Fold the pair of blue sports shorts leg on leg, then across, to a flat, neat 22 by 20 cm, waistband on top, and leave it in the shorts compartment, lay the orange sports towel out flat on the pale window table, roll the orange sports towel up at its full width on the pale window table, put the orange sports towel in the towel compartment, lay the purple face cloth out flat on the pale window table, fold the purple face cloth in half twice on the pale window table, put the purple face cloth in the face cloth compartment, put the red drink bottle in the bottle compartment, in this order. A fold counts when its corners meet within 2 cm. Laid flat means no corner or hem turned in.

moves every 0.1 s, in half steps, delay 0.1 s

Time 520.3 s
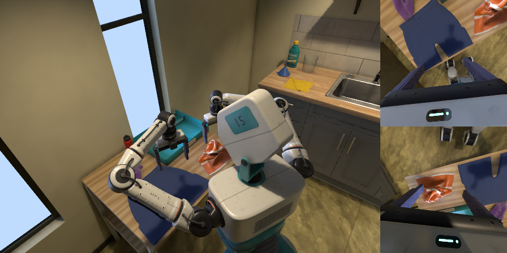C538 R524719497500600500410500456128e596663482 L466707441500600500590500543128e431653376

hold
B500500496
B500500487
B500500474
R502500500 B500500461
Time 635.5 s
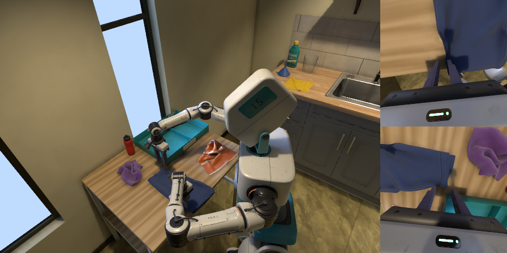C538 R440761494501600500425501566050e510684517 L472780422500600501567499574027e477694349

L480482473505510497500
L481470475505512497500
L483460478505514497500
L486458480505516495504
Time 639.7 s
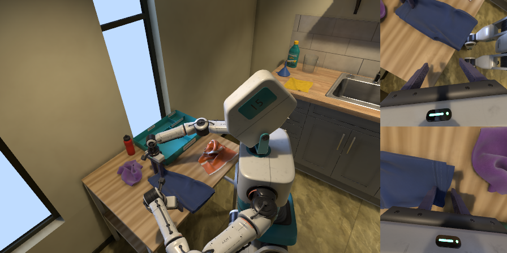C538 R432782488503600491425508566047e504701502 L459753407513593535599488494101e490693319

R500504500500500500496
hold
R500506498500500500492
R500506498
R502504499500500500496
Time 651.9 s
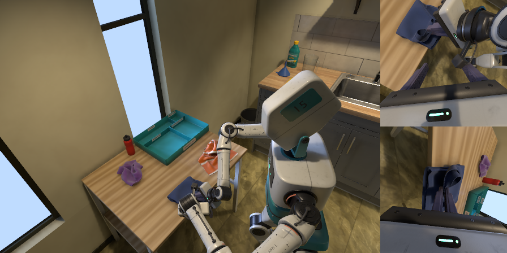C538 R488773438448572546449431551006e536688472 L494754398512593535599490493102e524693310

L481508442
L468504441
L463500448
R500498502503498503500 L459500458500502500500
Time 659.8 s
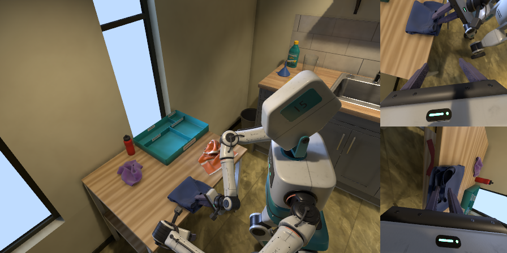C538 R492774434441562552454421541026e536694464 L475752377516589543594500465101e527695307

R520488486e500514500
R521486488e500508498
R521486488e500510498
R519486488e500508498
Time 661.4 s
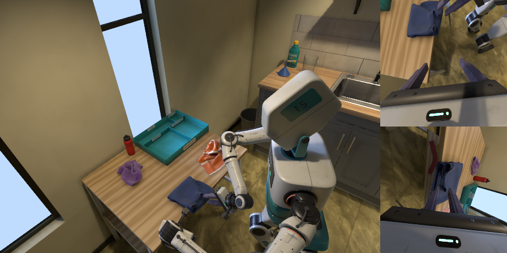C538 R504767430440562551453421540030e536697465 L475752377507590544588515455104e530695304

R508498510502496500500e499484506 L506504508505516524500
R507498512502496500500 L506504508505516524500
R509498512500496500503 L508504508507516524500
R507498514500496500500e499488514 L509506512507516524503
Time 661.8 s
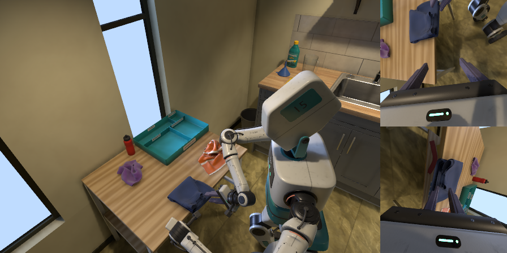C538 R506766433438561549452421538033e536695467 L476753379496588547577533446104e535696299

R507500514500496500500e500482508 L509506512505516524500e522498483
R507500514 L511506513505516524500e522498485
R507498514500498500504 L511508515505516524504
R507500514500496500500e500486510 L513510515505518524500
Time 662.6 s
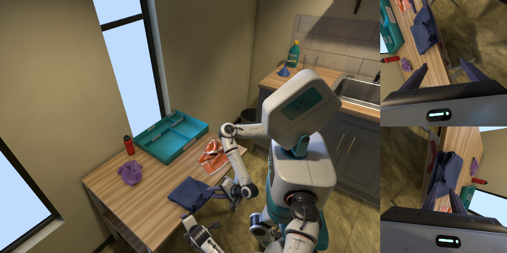C538 R509766439435561545450421535040e535689472 L481756386477579557544560433108e545697291

R506500518500496500500 L516512520507512522503
R506500518500492500500 L518514527507502516500
R506500520500490500500 L521516536508492508500
R507500524500490500500 L527522545511488505500
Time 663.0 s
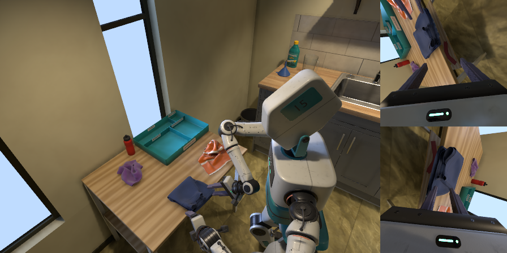C538 R511766443433561541448421533040e535687476 L485760391469572562531569434108e549699289

R506500526502490500500 L531524552513488507500
R502500525502488500500 L534528557511488507500
R501500523500488498500 L534528559511488505500
R497500520500492498500 L528530558511488505500
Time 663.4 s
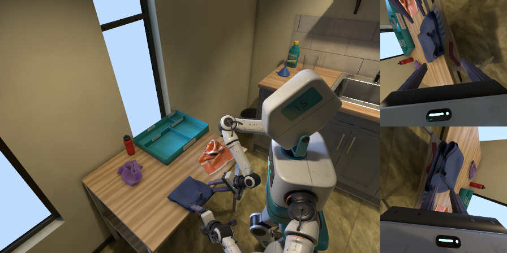C538 R512766449429561536446421527040e536684482 L492765403461565565533576444111e547703291

R494502515500494500500 L525532553507490504500
R490504510 L525532551505492503500
R488506509 L523534551505494503500
R484510507 L517538549503494503500
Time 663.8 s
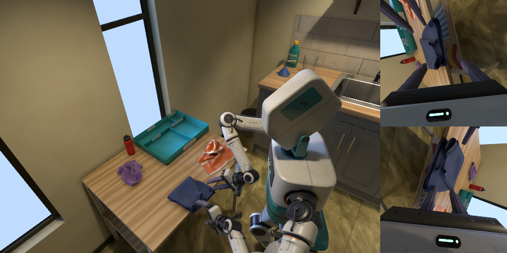C538 R510766452428561533444421525040e537682487 L498773415455560565535580450111e542716297

R482510506 L508538547501494502500e477556544
R479510510 L494532546
R477510511 L479528545
R472510514 L467524546
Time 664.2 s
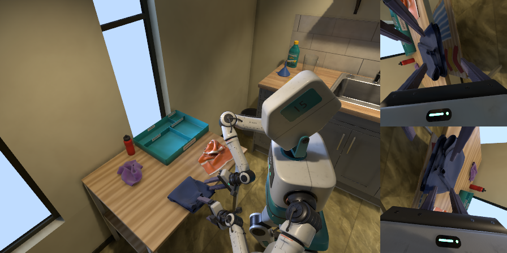C538 R506769454428561533444421525040e537683489 L498780426452559565535581453111e537728307

R472510514 L463522543
R482506508 L476512525
R493502503 L492504506
hold
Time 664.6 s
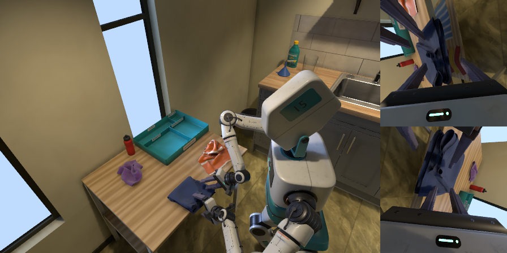C538 R501770456428561533444421525040e538683492 L492784433452559565535581452111e532732316

hold
L500500500502500500478
L500500500502500500460
L500498500500500500460
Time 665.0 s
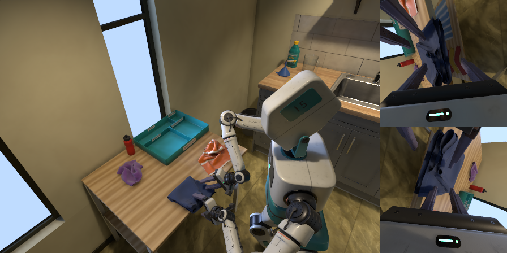C538 R501770456428561533444421525040e538683492 L492784433452559565535581453111e533732315

L500498500500500500460
L500496500500500500460
L500496500500500500460
L500494500500500500460
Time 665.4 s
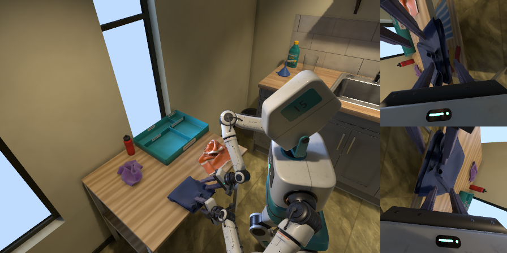C538 R501770456428561533444421525040e538683492 L492783433452558565535581453053e533732315

L500496500500500500490
L500496500500500500490
L500496500500500500490
L500498500500500500490
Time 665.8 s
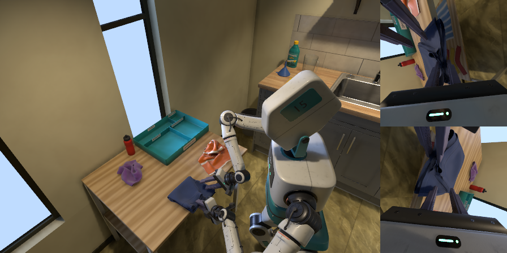C538 R501770456428561533444421525040e538683492 L492782433452558565535581453023e532731315

L500500500500500500490
L500500500500500500492
L500502498500500500492
L500502498500500500492
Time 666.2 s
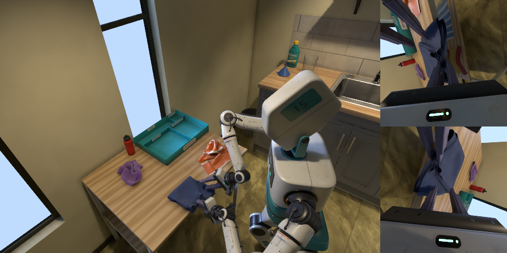C538 R501770456428561533444421525040e538683492 L492782433452558565535581453017e532731315

hold
hold
L502502500498500500493
L500504500498500500495
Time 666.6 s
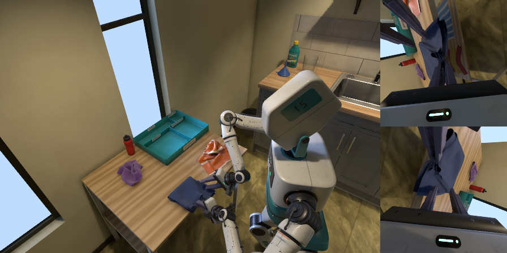C538 R501770456428561533444421525040e538683492 L492782433451558566534582454009e533731315

R500500500 L500506498
hold
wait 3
L506506493
L513508489
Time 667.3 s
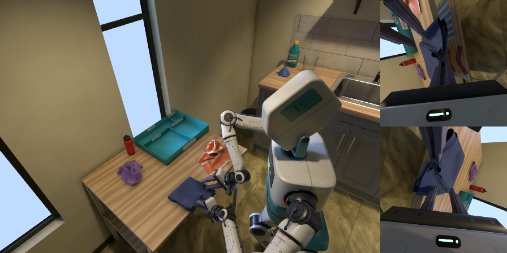C538 R501770456428561533444421525040e538683492 L492781433451557566534582454008e532731315

L515508487497500497500
L513508487
L511504488
L513502489499500498500
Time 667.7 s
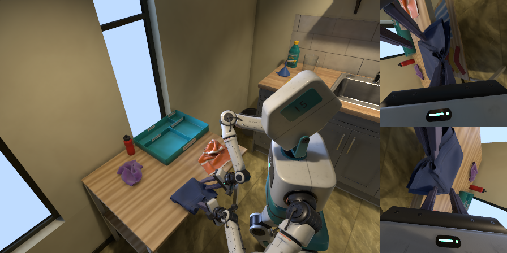C538 R501770456428561533444421525040e538683492 L495782431452559565535581453008e534731313

L513502489
L512502491
L508502494
hold
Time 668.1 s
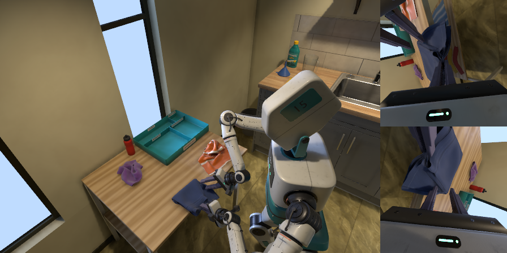C538 R501770456428561533444421525040e538683492 L498783428452559565536580452008e536731311

hold
hold
hold
hold
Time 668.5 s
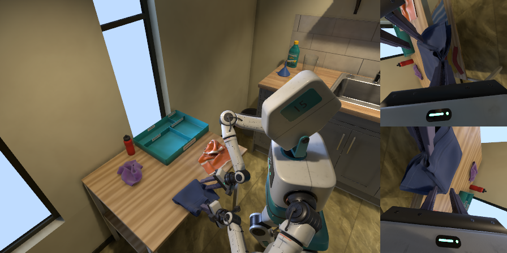C538 R501770456428561533444421525040e538683492 L498783428452560565536580452008e536731310

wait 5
R526500512500500500527
R550500524500500500540
R555500527500500500540
R548502523500500500540
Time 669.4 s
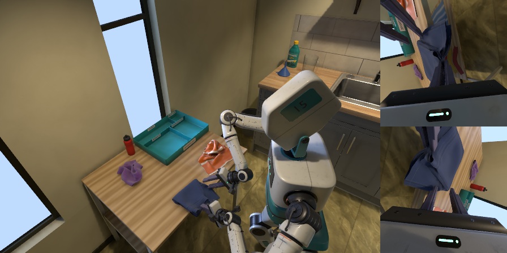C538 R507770459428561533444421525040e538683494 L498783428452560565536580452008e536731310

R541506518500502498540e500506502
R538514513500502498540e497512497
R535530508500500500529e493528486
R532546503
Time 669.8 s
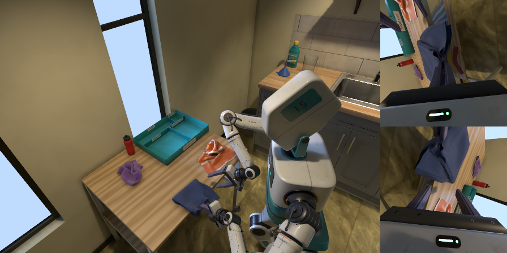C538 R516772463429562533444421526080e538685495 L498783428452560565536580452008e536731310

R525552498
R518552492
R502544482
R484536470
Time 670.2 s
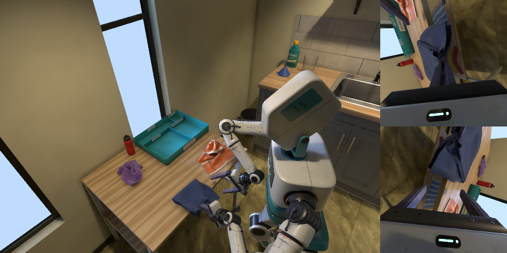C538 R522783462428561533444421526110e537696490 L498783428452560565536580452008e536731310

R474520463
R470506462
R464500459
R462500458
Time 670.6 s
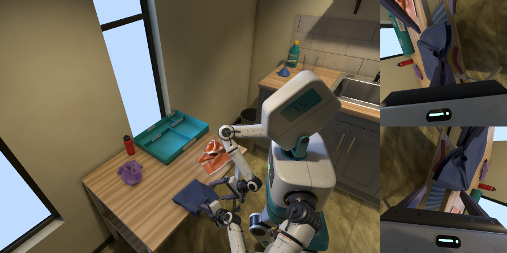C538 R517787455428561533444421526110e536700484 L498783428452560565536580452008e536731310

R475500474
hold
hold
hold
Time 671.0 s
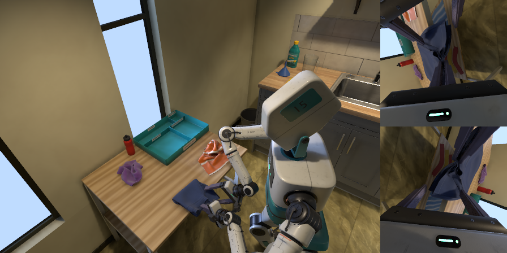C538 R512787449429562533444421526110e536700481 L498783428452560565536580452008e536731310

R492492498500500500488
R486484499500500500476
R488482499
R494482499500500500464
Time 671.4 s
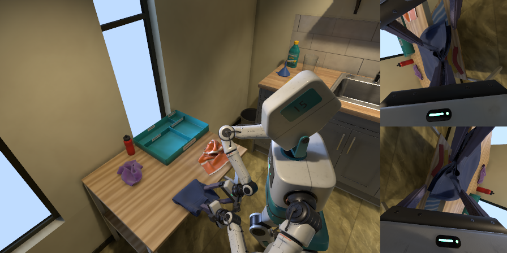C538 R510786449428562533444421526110e536698482 L498783428452560565536580452008e536731310

R501482496
R507482496500500502468
R509486496
R509490496500500500487
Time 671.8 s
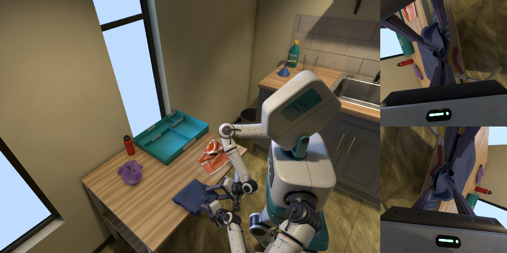C538 R510782448428562533444421526061e536696482 L498783428452560565536580452008e536731310

R509496496
R510498494500500500490
R510500494500500500490
R507500496500500500490
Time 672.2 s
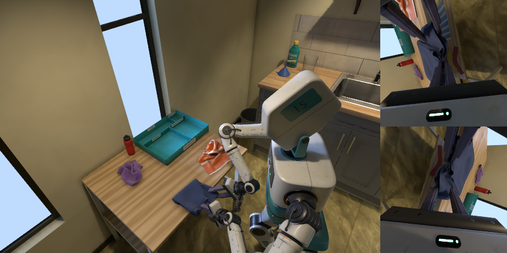C538 R513780447428562532444421526038e535696481 L498783428452560565536580452008e536731310

R507500496500500500490
R507502496500500500490
R507504496
R505506497500500500490
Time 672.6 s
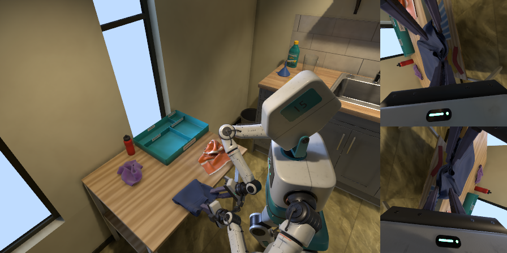C538 R514781446428562532444421526028e535697480 L498783428452560565536580452008e536731310

R504508499500500500490
R504508499500500500491
R502506499500500500491
R500502498500500500491
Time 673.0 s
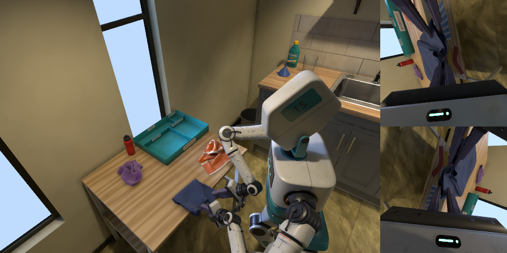C538 R515782446428562532444421526019e535698479 L498783428452560565536580452008e536731310

R500500500500500500494
R500500500500500500495
R500500500500500500495
R500500500500500500495
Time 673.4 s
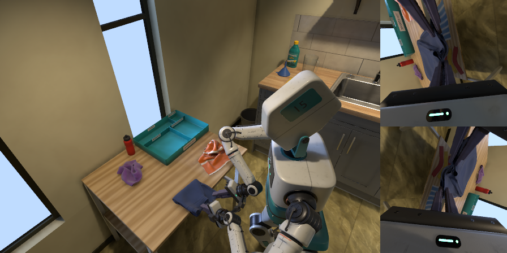C538 R515782446428562532444421526009e535698479 L498783428452560565536580452008e536731310

hold
hold
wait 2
L500500500503500503522
L500500502507500506540
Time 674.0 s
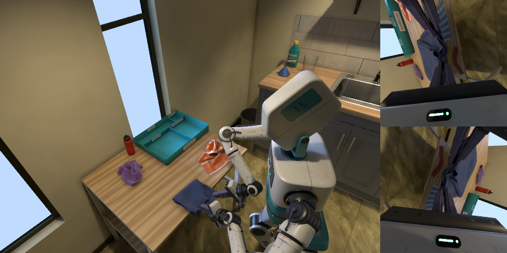C538 R515782446428562532444421526005e535698479 L498783428452559565535581453008e536731310

L498500501507500506540
L498500501507500506540
L497500503509500506540
L497500503509500506540
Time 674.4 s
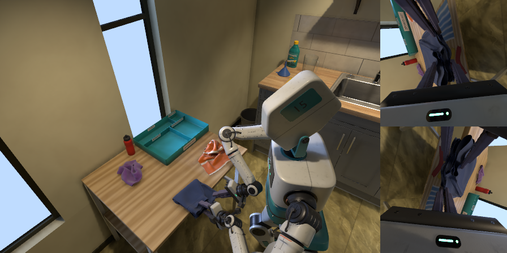C538 R515782446428562532444421526005e535698479 L498783428450553568532585457048e539733309

L495500503510500509540
L495502505512500509540
L495502505514500509528
L492500506512500509500
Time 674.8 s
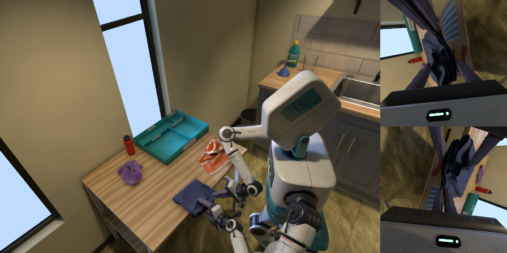C538 R515782446428562532444421526005e535698479 L497783429447544572526590464088e543737308

L489500512
L486500517
L486500515
L489500512500500500490
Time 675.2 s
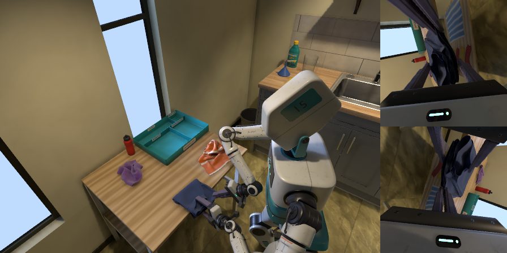C538 R515782446428562532444421526005e535698479 L494783432445539574523592468090e545741310

L492492506500500500490
L498488501500500500490
L502490499
L502496499500500500490
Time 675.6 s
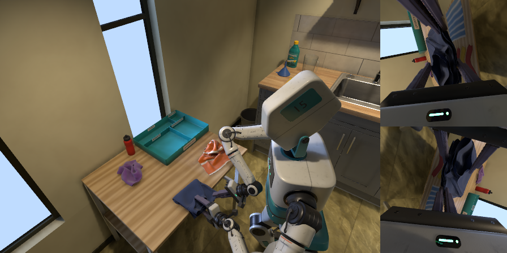C538 R515782446428562532444421526005e535698479 L493782433445539574523592468080e543740311

L503502497500500500490
L505506497500500500490
L505506497502500500490
L502502499500500500490
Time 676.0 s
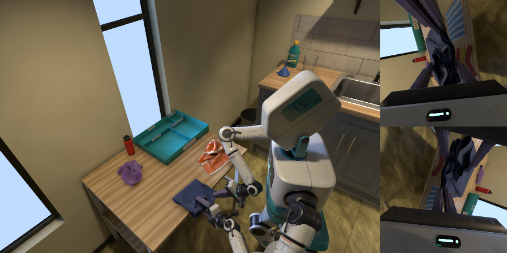C538 R515782446428562532444421526005e535698479 L494782433445539574523592468070e544740311

L500500500500500500490
L500500502500500500490
L500502500500500500490
L500500500500500500490
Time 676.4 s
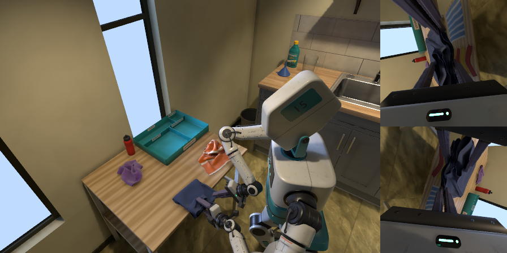C538 R515782446428562532444421526005e535698479 L494782433445539574523592469050e545741310

L500500500500500500490
L500500500500500500490
L500500500500500500490
L500500500500500500490
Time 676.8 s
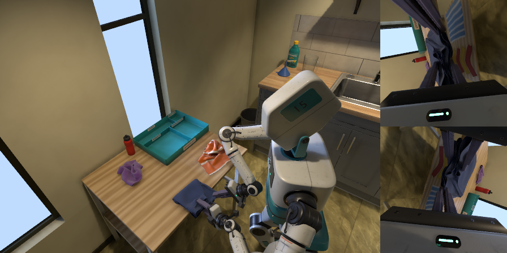C538 R515782446428562532444421526005e535698479 L494782433445539574523592469031e545741310

L498500500500500500490
L498500500500500500490
L500500500500500500490
L500500500500500500490
